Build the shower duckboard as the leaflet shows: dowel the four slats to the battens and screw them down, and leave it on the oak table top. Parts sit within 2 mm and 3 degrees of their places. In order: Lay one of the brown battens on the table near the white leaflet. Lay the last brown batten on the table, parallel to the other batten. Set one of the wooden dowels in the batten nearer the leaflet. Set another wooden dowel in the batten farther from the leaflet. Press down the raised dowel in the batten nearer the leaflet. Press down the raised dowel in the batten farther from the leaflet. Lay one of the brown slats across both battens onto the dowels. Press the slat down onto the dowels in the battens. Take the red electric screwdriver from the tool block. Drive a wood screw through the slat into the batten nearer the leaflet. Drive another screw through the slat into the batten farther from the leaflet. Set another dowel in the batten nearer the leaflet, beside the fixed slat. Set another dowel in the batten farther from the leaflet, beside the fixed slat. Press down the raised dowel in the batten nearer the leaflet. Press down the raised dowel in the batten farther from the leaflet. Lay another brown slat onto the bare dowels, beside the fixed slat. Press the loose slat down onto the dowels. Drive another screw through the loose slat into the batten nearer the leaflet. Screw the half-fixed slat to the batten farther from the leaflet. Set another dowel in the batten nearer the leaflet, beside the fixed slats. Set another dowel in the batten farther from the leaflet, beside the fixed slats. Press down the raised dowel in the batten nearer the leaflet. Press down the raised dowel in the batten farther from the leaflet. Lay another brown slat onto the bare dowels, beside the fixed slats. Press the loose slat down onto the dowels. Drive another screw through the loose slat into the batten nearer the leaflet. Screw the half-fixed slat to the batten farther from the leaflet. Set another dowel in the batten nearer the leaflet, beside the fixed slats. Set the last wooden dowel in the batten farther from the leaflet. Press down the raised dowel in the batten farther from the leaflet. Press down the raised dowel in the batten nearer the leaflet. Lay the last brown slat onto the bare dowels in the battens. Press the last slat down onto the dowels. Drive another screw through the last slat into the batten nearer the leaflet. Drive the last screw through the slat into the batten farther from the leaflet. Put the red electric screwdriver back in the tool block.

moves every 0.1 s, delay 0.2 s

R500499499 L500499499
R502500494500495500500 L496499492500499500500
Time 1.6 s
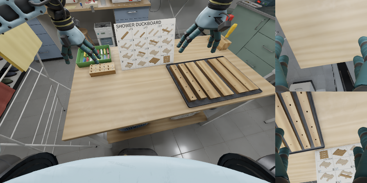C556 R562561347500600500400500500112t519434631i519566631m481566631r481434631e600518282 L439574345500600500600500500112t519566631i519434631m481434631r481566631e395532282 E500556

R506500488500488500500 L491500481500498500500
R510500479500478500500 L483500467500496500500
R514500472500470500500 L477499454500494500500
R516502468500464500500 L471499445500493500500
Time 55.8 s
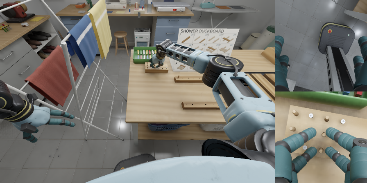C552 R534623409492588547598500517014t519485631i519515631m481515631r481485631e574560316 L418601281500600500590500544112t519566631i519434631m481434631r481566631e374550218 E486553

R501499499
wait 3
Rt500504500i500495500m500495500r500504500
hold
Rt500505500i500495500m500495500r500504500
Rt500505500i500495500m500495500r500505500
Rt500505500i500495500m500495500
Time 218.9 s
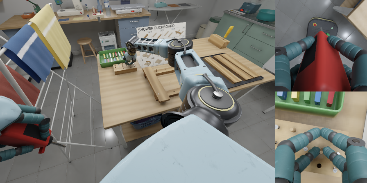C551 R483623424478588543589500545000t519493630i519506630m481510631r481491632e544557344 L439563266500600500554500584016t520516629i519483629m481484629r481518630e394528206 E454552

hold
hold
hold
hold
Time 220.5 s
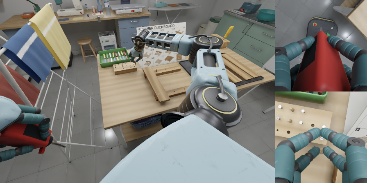C551 R499609409477587544588500547000t519493630i519506630m481510632r481490632e571552337 L439563265500600500554500584016t520516629i519483629m481484629r481518630e394528206 E454552

R555500447498497499500e554507451
R555500447e549510446
R556500447498498500500
R556501447499497500500
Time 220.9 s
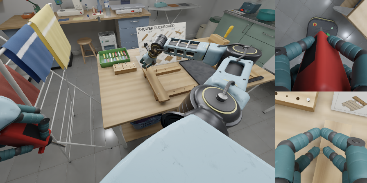C551 R519609391477587543587499549000t519493630i519506630m481510632r481490632e592554320 L438563266501600500554500584016t520516629i519483629m481484629r481518630e394528206 E454552

R556502447499497500500
R556502448499497499500e527504423
R555505449e518504422
R552509452499497500500
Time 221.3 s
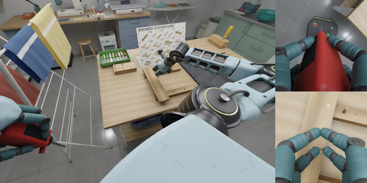C551 R538610374475587542585499552000t519493630i519506630m481510632r481490632e605557295 L438564266500600500554500584016t520516629i519483629m481484629r481518630e394529206 E454552

R543512461e503491441
R533512471499498500500e500472461 Le500501501
R526511478e495435486
R521509482e487408505
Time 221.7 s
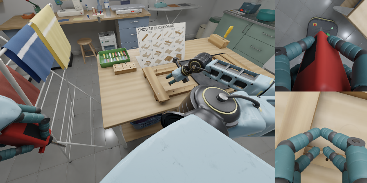C551 R554613360474587541584500554000t519493630i519506630m481510632r481490632e607554272 L438563266500600500554500584016t520516629i519483629m481484629r481518630e394529207 E454552

R517508485e477403521
R511505490e477431522
R506502494e486465514
Re495488505
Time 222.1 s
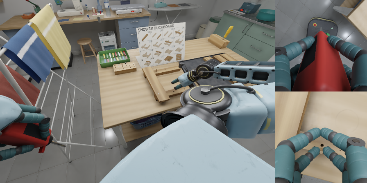C551 R560616355474588540584500555000t519493630i519506630m481510632r481490632e604530274 L438564266500600500554500584016t520516629i519483629m481484629r481518630e394529207 E454552

R502499498500499500500
hold
hold
hold
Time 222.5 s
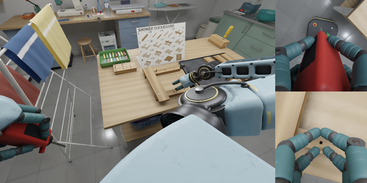C551 R561617355474588540583500555000t519493630i519506630m481510632r481490632e600521277 L438564266500600500554500584016t520516629i519483629m481484629r481518630e394529207 E454552

R497502502
R494505505
R494507505
R496507503
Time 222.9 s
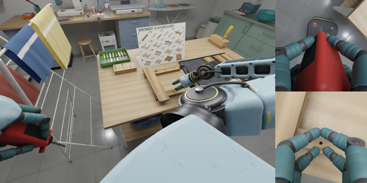C551 R560618356474588540583500555000t519493630i519506630m481510632r481490632e601521279 L438564266500600500554500584016t520516629i519483629m481484629r481518630e394529207 E454552

R499505500
hold
hold
hold
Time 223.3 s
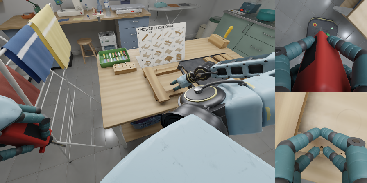C551 R559620356474588540583500555000t519493630i519506630m481510632r481490632e600522282 L438564266500600500554500584016t520516629i519483629m481484629r481518630e394529207 E454552

R500499499
hold
hold
hold
R500501500
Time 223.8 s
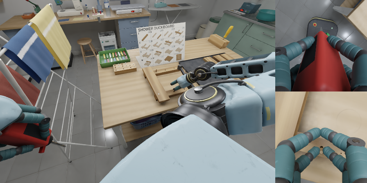C551 R559620357474588540583500555000t519493630i519506630m481510632r481490632e600522282 L438564266500600500554500584016t520516629i519483629m481484629r481518630e394529207 E454552

R499503501
R499505501
R500505500
R501505499
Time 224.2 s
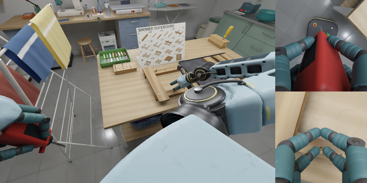C551 R559621357473588540583500555000t519493630i519506630m481510632r481490632e600522283 L438564266500600500554500584016t520516629i519483629m481484629r481518630e394529207 E454552

R501505498
R500503498
Lr500455468
hold
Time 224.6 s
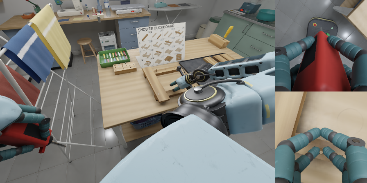C551 R559623357473588540583500555000t519493630i519506630m481510632r481490632e600522285 L438564266500600500554500584016t520516629i519483629m481484629r481518630e394529207 E454552

hold
R500498499
R500496499
R500494499
R500492499
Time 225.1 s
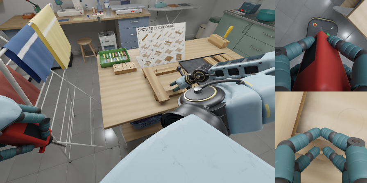C551 R559623357474588540583500555000t519493630i519506630m481510632r481490632e600522285 L438564266500600500554500584016t520516629i519483629m481484629r481518630e394529207 E454552

R500491498
R501490497t500501500i500498499m500496498r500504498
Rm500498499r500502499
R500496499i500498500
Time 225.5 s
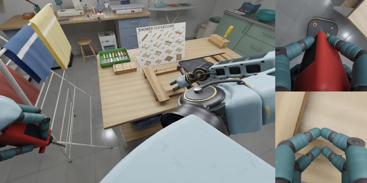C551 R559620357474588540583500555000t519493630i519506630m481506631r481494631e600521283 L438564266500600500554500584016t520516629i519483629m481484629r481518630e394529207 E454552

Rt500501500i500499500
Rm500499500
Rr500501500
R499498498m500499500
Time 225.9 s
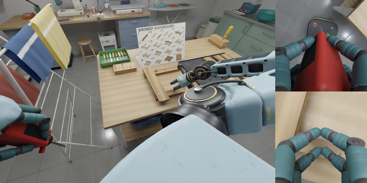C551 R559619357474588540583500555000t519492631i519506631m481507631r481493631e600521283 L438564266500600500554500584016t520516629i519483629m481484629r481518630e394529207 E454552

R493491500t500491502i500509502m500508502r500491502
R484483502500499500500t500474502i500527502m500526502r500474502
R467481507500497499500t500464500i500538500m500537500r500463500
R452482512500496499500t500471498i500532498m500531498r500469498
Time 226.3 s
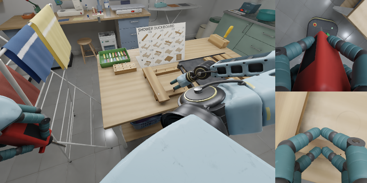C551 R558618357473588540583500555001t519491631i519508631m481509631r481492631e600521283 L438564266500600500554500584016t520516629i519483629m481484629r481518630e394529207 E454552

R440485514499495499500i500519498m500519498r500481498e496508539
R434486515499495500500
R432487512500494500500
R431489506500494500500
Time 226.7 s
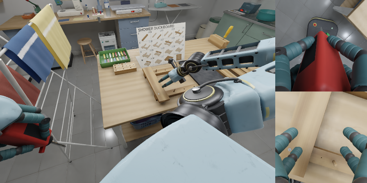C551 R541611362473589538580499559075t519454631i519545631m481545631r481455631e598522295 L438564266500600500554500584016t520516629i519483629m481484629r481518630e394529207 E454552

R431493495500494500500
R431496485500494500500
R435499475500494500500
R440499470500495500500
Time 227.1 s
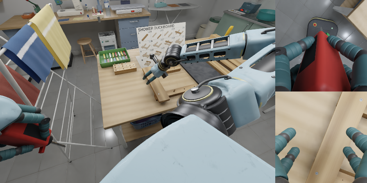C551 R516608363472589535576499565078t519453631i519547631m481547631r481453631e594532312 L438564266500600500554500584016t520516629i519483629m481484629r481518630e394529207 E454552

R448499470500496500500
R457499474500496500500
R468499480
R478499486499498500500
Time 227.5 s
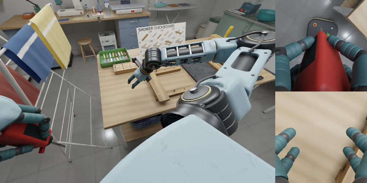C551 R498608355470590533572499569078t519453631i519547631m481547631r481453631e588543324 L438564266500600500554500584016t520516629i519483629m481484629r481518630e394529207 E454552

R488499491
hold
hold
hold
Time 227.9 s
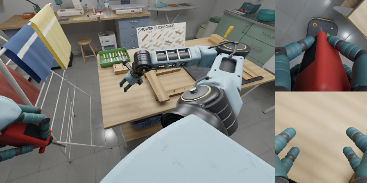C551 R489608349470590531571499571078t519453631i519547631m481547631r481453631e582553330 L438564266500600500554500584016t520516629i519483629m481484629r481518630e394529207 E454552

hold
B499493495
B498481488
B497469480
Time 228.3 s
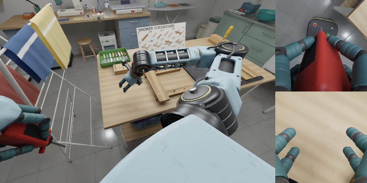C551 R488608349470590531570499571078t519453631i519547631m481547631r481453631e581553331 L438564266500600500554500584016t520516629i519483629m481484629r481518630e394529207 E454552

R506501504500499501500 B495459473
B494451468
B493447466
B493447465
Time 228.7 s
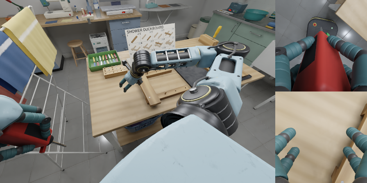C551 R489608350470590531570499571078t519453631i519547631m481547631r481453631e579553330 L439564266501600500554500584016t520516629i519483629m481484629r481518630e393529204 E454552

R499499497 B494451467
B495458472
B496467479
B498479487
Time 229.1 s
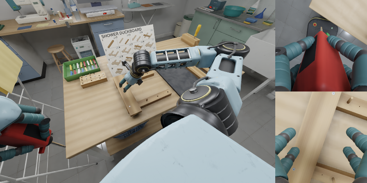C551 R488608349469590531570499572078t519453631i519547631m481547631r481453631e578553329 L438563265500600500554500584016t520516629i519483629m481484629r481518630e391529203 E454552

B500491493
B501492488
B502482473
B504470456
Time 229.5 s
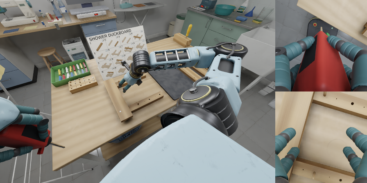C551 R488608349469590531570499572078t519453631i519547631m481547631r481453631e581553331 L438564265501600500554500584016t520516629i519483629m481484629r481518630e394529206 E454552

B505461443
B504457436
B504457437
B504463445
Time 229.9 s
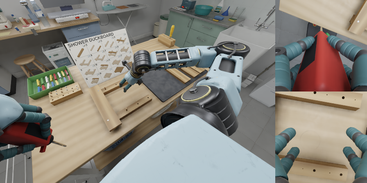C551 R489609349469590531570499571078t519453631i519547631m481547631r481453631e582552329 L439564266500600500554500584016t520516629i519483629m481484629r481518630e394529207 E454552

B503472457
B502483474
hold
hold
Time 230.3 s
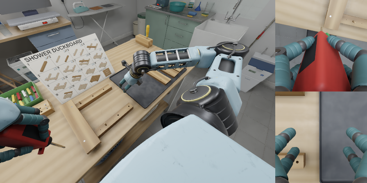C551 R487608348469590531570499572078t519453631i519547631m481547631r481453631e580553329 L438563265500600500554500584016t520516629i519483629m481484629r481518630e392529205 E454552

hold
hold
hold
R488500499500499500500
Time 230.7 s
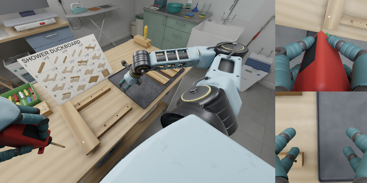C551 R488608349469590531570499572078t519453631i519547631m481547631r481453631e582553331 L438564266501600500554500584016t520516629i519483629m481484629r481518630e395529207 E454552

R470499496500498500500
R449499493499496499500
R435499491499495499500
R428499489499494499500
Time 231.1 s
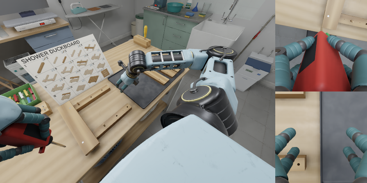C551 R479608348469590530568499573078t519453631i519547631m481547631r481453631e572563335 L438564266500600500554500584016t520516629i519483629m481484629r481518630e394529207 E454552

R425499488500494500500 L500499498
R425499488500494500500
R425500489500494500500 Li500544469m500545459
R426505489500494500500
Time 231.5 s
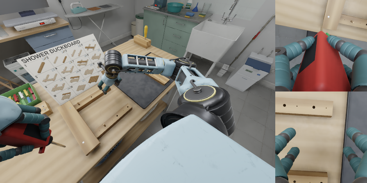C551 R457608345469591526564500577078t519453631i519547631m481547631r481453631e552575339 L438564266500600500554500584016t520516629i519483629m481484629r481518630e394529206 E454552

R429512490500494500500
R437516491500495500500
R448516492500495501500
R462512494
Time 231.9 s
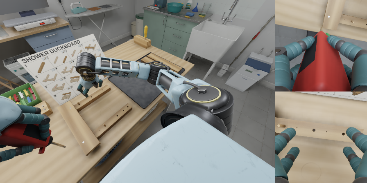C551 R429612342469592522558500582078t519453631i519547631m481547631r481453631e520579336 L439564265500600500554500584017t521516629i519483630m481484629r481518630e394529207 E454552

R474509496500497501500
R486504498
hold
R500500500501500501500
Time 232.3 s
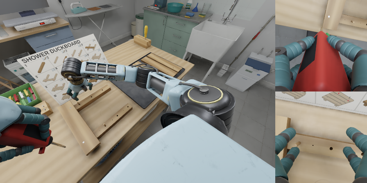C551 R417616340468593520554500584078t519453631i519547631m481547631r481453631e511579332 L439564265500600500554500584017t521516629i519483630m481484629r481518630e395529207 E454552

hold
hold
hold
hold
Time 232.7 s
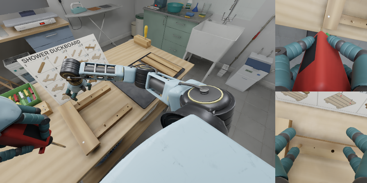C551 R417616340468592521554500584078t519453631i519547631m481547631r481453631e510579332 L439564265500600500554500584017t521516629i519483630m481484629r481518630e394529207 E454552

R501500500
R502500501
hold
hold
R501499499
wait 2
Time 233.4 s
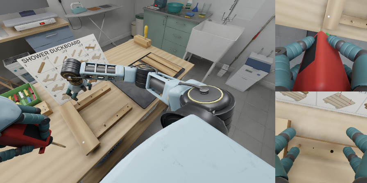C551 R417616341467592521554500584078t519453631i519547631m481547631r481453631e511579332 L439564265500600500554500584017t521516629i519483630m481484629r481518630e394529207 E454552

R501504499
R501510500
R501513500
R501512500
R500510500
R500512500
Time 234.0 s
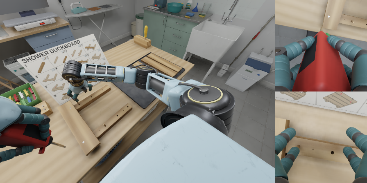C551 R417620341467592521554500584078t519453631i519547631m481547631r481453631e511580332 L439564265500600500554500584017t521516629i519483630m481484629r481518630e394529207 E454552

R500514500500500500500
R499516500
R499518500
R499519500
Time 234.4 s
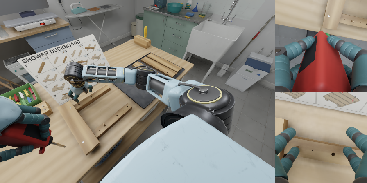C551 R416622341466592520554502584078t519453631i519547631m481547631r481453630e511581332 L438564266500600500554500584017t521516629i519483630m481484629r481518630e394529207 E454552

R499521500
R498522500r500499502
hold
R499519500r500499503
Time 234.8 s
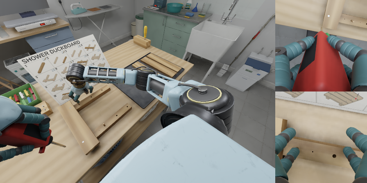C551 R415624342465592518554505584078t519453631i519547631m481547631r481454629e510582332 L438564266500600500554500584017t521516629i519483630m481484629r481518630e393529208 E454552

hold
Rr500498504
hold
hold
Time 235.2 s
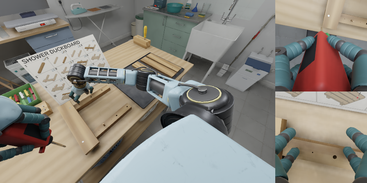C551 R415624342464592516554506584078t519453631i519547631m481547631r481454629e510582332 L438564266500600500554500584017t521516629i519483630m481484629r481518630e393529208 E454552

R498520500
R497521500
R497521500r500499503
R497501501500500500500
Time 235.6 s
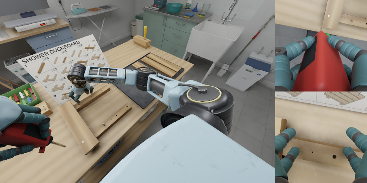C551 R415625342464592516554507584078t519453631i519547631m481547631r481453631e510582332 L438564266500600500554500584017t521516629i519483630m481484629r481518630e392529208 E454552

hold
R497501500
hold
Rr500500499
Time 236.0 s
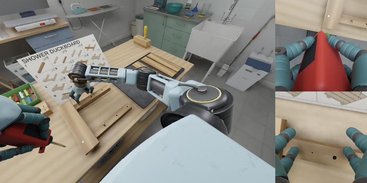C551 R416625342464592513553509584078t519453631i519547631m481547631r481452633e512582332 L438564266501600500554500584017t521516629i519483630m481484629r481518630e394529207 E454552

Rr500500499 L504498497
R502492499503500499500r500500498 Lr500456469
R501486499505501497500
R500482499506501497500
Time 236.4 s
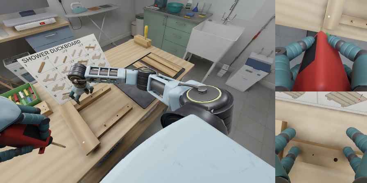C551 R416625341464592516554507584078t519453631i519547631m481547631r481453633e512582332 L439563265500600500554500584017t521516629i519483630m481484629r481518630e394529207 E454552

R500483498506501497500r500500499
R501489498
hold
hold
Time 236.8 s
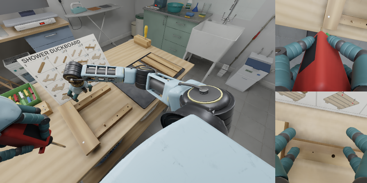C551 R416620341467592521555500584078t519453631i519547631m481547631r481453631e511579332 L439564265500600500554500584017t521516629i519483630m481484629r481518630e395529207 E454552

hold
R511495496500497500500
R522491491500493500500
R536492479500490500500
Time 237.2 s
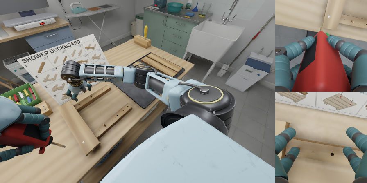C551 R416618341468592523555498584078t519453631i519547631m481547631r481453631e511579332 L439564265500600500554500584017t521516629i519483630m481484629r481518630e394529207 E454552

R545496469499487500500
R552499460499486500500
R554500456499485499500
R554500454499485499500e544505504
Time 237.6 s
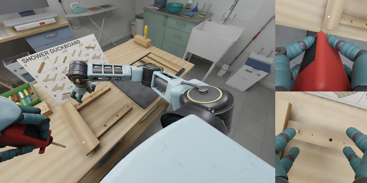C551 R428616334464592519544499590078t519453631i519547631m481547631r481453631e524580337 L439564265501600500554500584017t521516629i519483630m481484629r481518630e394529206 E454552

R552501456498485499500
R546500461498487499500
R539500467499489498500
R530500475499491498500
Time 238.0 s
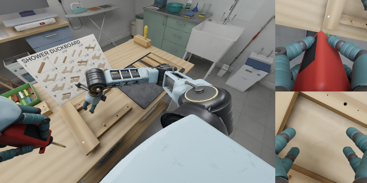C551 R447616318461591512527499596078t519453631i519547631m481547631r481453631e540581338 L438564266501600500554500584017t521516629i519483630m481484629r481518630e394529207 E454552

R521501482499494499500
R512500489499496499500
hold
hold
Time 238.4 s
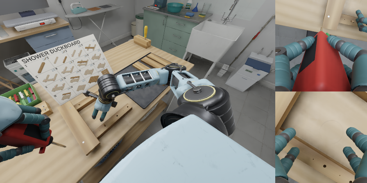C551 R456616311461592508518499598078t519453631i519547631m481547631r481453631e545581338 L438564266500600500554500584017t521516629i519483630m481484629r481518630e394529207 E454552

hold
hold
R500506499
R500512498
